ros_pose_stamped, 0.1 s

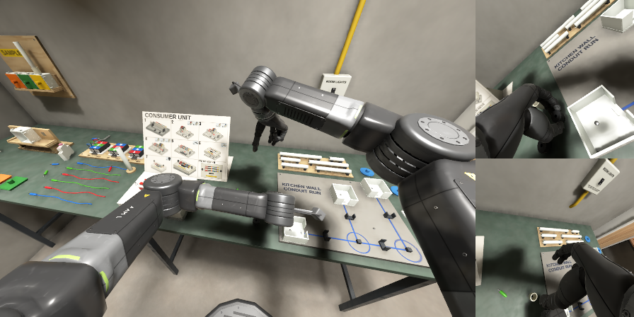R 549 1 256, -7 11 -99, 77 -63 -13, 72, tips 15 4 125, 24 91 125, 6 90 125, -10 41 66, -21 39 59. L 418 -61 43, 0 0 -100, -100 0 0, 19, tips 15 -30 124, 24 -64 125, 6 -64 125, -10 -40 60, -21 -40 55. Base. Head 10 39. Camera 88 14 575, 75 13 -65, 17 -99 0
right_pose: {position: {x: 0.5490, y: 0.0007, z: 0.2563}, orientation: {x: -0.902, y: -0.427, z: 0.009, w: 0.068}}
right_gripper: {position: 0.0720}
right_thumb: {thumb_x: 0.0153, thumb_y: 0.0036, thumb_z: 0.1245}
right_index: {index_x: 0.0236, index_y: 0.0908, index_z: 0.1250}
right_middle: {middle_x: 0.0061, middle_y: 0.0903, middle_z: 0.1254}
right_ring: {ring_x: -0.0099, ring_y: 0.0406, ring_z: 0.0657}
right_little: {little_x: -0.0211, little_y: 0.0390, little_z: 0.0594}
left_pose: {position: {x: 0.4181, y: -0.0615, z: 0.0427}, orientation: {x: -0.706, y: 0.708, z: 0.001, w: 0.002}}
left_gripper: {position: 0.0186}
left_thumb: {thumb_x: 0.0154, thumb_y: -0.0305, thumb_z: 0.1241}
left_index: {index_x: 0.0235, index_y: -0.0643, index_z: 0.1252}
left_middle: {middle_x: 0.0062, middle_y: -0.0640, middle_z: 0.1251}
left_ring: {ring_x: -0.0095, ring_y: -0.0399, ring_z: 0.0603}
left_little: {little_x: -0.0209, little_y: -0.0397, little_z: 0.0546}
base: {forward: 0.0000, left: 0.0000, turn_left: 0.000}
head: {pan: 0.169, tilt: 0.680}

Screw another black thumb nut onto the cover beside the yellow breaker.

right_pose: {position: {x: 0.5488, y: 0.0006, z: 0.2564}, orientation: {x: -0.902, y: -0.427, z: 0.009, w: 0.067}}
right_gripper: {position: 0.0706}
right_thumb: {thumb_x: 0.0153, thumb_y: 0.0034, thumb_z: 0.1245}
right_index: {index_x: 0.0235, index_y: 0.0891, index_z: 0.1253}
right_middle: {middle_x: 0.0061, middle_y: 0.0901, middle_z: 0.1254}
right_ring: {ring_x: -0.0099, ring_y: 0.0405, ring_z: 0.0666}
right_little: {little_x: -0.0211, little_y: 0.0391, little_z: 0.0603}
left_pose: {position: {x: 0.4127, y: -0.0450, z: 0.0903}, orientation: {x: -0.719, y: 0.695, z: 0.002, w: 0.001}}
left_gripper: {position: 0.0036}
left_thumb: {thumb_x: 0.0161, thumb_y: -0.0417, thumb_z: 0.1212}
left_index: {index_x: 0.0226, index_y: -0.0586, index_z: 0.1238}
left_middle: {middle_x: 0.0060, middle_y: -0.0589, middle_z: 0.1233}
left_ring: {ring_x: -0.0095, ring_y: -0.0404, ring_z: 0.0577}
left_little: {little_x: -0.0207, little_y: -0.0399, little_z: 0.0534}
head: {pan: 0.167, tilt: 0.680}
